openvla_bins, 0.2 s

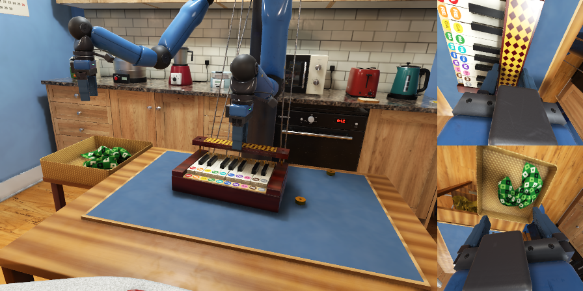R -471 -184 998, -3 94 34, -15 -34 93, 94. L 65 -9 845, -3 94 34, 34 -31 89, 48. Base. Camera 401, 3 -94 -33

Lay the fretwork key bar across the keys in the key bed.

128 128 128 128 128 128 255 128 130 129 128 128 128 105 128 128 128
